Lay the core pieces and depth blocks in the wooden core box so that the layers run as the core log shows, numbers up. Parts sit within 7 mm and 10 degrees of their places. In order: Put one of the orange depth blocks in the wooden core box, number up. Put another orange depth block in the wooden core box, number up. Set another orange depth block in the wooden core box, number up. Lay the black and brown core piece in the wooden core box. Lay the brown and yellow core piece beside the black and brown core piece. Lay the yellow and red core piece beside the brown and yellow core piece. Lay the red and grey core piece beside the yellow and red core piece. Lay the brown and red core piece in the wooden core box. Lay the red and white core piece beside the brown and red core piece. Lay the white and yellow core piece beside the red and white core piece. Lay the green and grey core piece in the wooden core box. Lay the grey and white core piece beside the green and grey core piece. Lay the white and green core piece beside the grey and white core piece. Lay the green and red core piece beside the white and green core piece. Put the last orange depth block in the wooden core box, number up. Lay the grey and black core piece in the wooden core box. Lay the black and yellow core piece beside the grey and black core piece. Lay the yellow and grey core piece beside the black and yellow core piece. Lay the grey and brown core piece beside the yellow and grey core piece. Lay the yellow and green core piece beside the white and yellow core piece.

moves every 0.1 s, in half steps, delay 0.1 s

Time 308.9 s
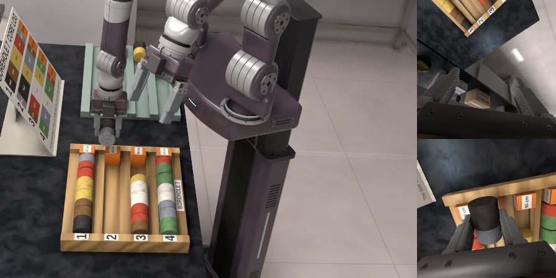C535 R464778631500600501599500510047e475653645 L493697547473592472571500430094e555621610

R521498373
R521498373
R521498373
R523496374499500501500
R521498375
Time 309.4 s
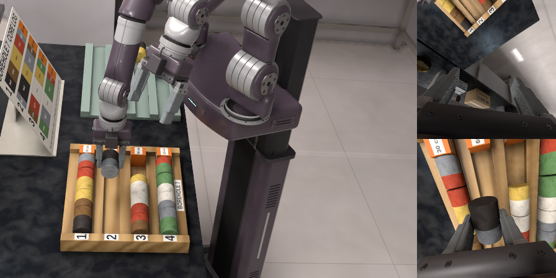C535 R470779596499600501599500510047e485662630 L493698547473592473571500430094e555621610

R520504377
R520510385
R515516416
R509520450
R505512477
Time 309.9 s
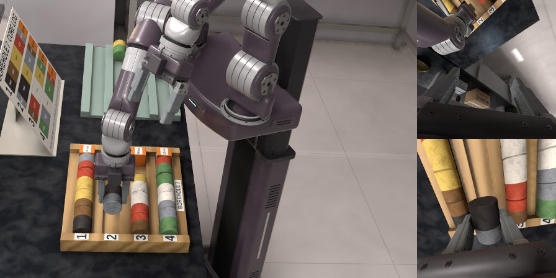C535 R475781566499600502599501510047e491681619 L493698547473592473571500430094e555621610

hold
R501498501
hold
hold
hold
